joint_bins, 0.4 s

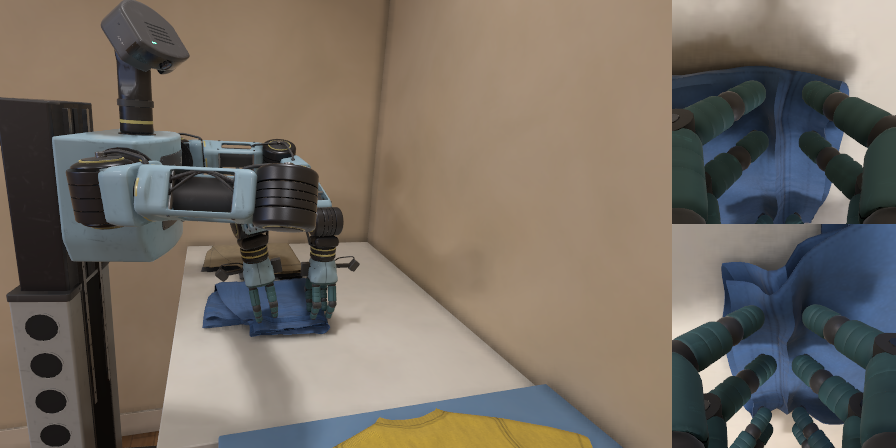R joints 95 20 -114 128 69 -72 16, 318 -25 43, 19 2 -98, -11 99 0, 22, tips 18 -19 130, 19 19 131, -19 13 131, -19 -13 131. L joints 94 10 -112 87 -85 69 -8, 445 -14 39, 0 0 -100, 11 -99 0, 21, tips 19 19 131, 19 -19 131, -19 -18 130, -19 18 130. Torso joints 648. Base. Camera 304 -890 492, 18 95 -26, 98 -17 7

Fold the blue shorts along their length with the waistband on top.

132 130 134 131 136 124 126 124 128 115 129 128 141 128 128 146 129 128 110 128 132 130 132 130 131 132 128 125 128 142 128 128 114 128 128 114 129 128 141 129 128 128 128 128
